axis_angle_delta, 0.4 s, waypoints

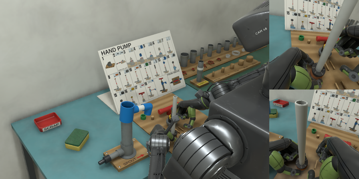R 448 -159 63, 2 47 -88, 100 -5 0, 29, tips 16 16 107, 16 78 108, 6 43 74, -10 41 66, -21 39 60. L 450 -121 19, -3 -76 -65, -100 4 -1, 19, tips 16 -23 124, 15 -69 125, 7 -44 65, -10 -42 58, -22 -41 52. Base. Camera -280 652 902, 66 -53 -53, -63 -78 0

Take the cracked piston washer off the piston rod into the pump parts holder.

right position: 0.1 3.4 -3.4; rotation: -0.32 -0.58 -0.75 0.2; thumb: -0.1 0.0 0.1; index: -0.1 0.0 0.0; middle: 0.0 0.0 0.0; little: 0.0 0.0 0.0
left position: 0.0 0.0 -0.1; rotation: 0.77 0.58 0.28 0.1; gripper: 0.4; thumb: 0.0 -0.7 -0.1; index: 0.1 0.6 -0.2; middle: 0.0 0.0 0.0; ring: 0.0 0.0 0.0; little: 0.1 0.1 0.0
base: 0.0 0.0 0.0
